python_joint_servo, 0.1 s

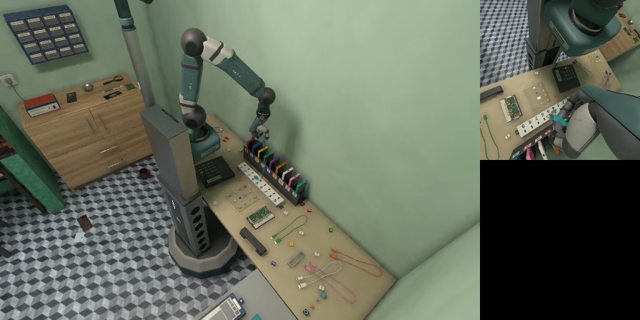R joints 48 0 132 52 -153, 261 -267 423, 11 -53 -84, -24 80 -54, 0, tips 18 34 107, 19 54 108, 7 45 63. Torso joints 806. Base. Camera -452 -838 1249, 48 49 -73, 73 -69 1
arm.servo_j([0.840, 0.007, 2.299, 0.916, -2.677])
arm.gripper.move(0.000)
arm.move_thumb(0.018, 0.034, 0.107)
arm.move_index(0.019, 0.054, 0.108)
arm.move_middle(0.007, 0.045, 0.063)
torso.move(0.806)
base.move(0.000, 0.000, 0.000)

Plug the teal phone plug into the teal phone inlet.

arm.servo_j([0.872, 0.088, 2.308, 0.756, -2.535])
arm.move_thumb(0.020, 0.048, 0.098)
arm.move_index(0.023, 0.037, 0.095)
